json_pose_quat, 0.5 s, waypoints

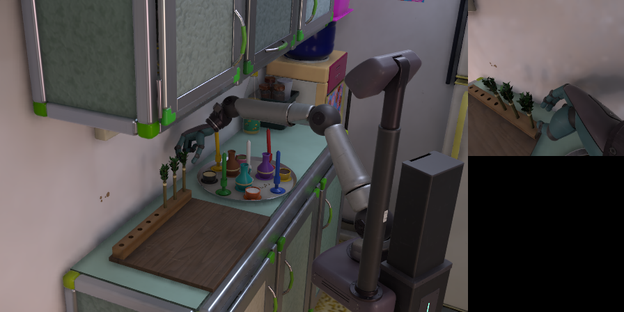R 657 266 149, -36 47 -81, 77 64 3, 27, tips 15 26 124, 23 68 126, 7 68 126, -10 40 66, -22 39 60. Base. Camera -867 1236 976, 72 -55 -41, -60 -80 3
{"arm": {"position": [0.657, 0.266, 0.149], "rotation": [0.275, -0.397, -0.863, -0.146], "gripper": 0.027, "thumb": [0.015, 0.026, 0.124], "index": [0.023, 0.068, 0.126], "middle": [0.007, 0.068, 0.126], "ring": [-0.010, 0.040, 0.066], "little": [-0.022, 0.039, 0.060]}, "base": [0.000, 0.000, 0.000]}

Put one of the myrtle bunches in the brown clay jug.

{"arm": {"position": [0.637, 0.288, 0.133], "rotation": [0.274, -0.397, -0.864, -0.146], "thumb": [0.015, 0.027, 0.124], "index": [0.023, 0.067, 0.126], "middle": [0.007, 0.067, 0.126], "little": [-0.021, 0.039, 0.060]}}
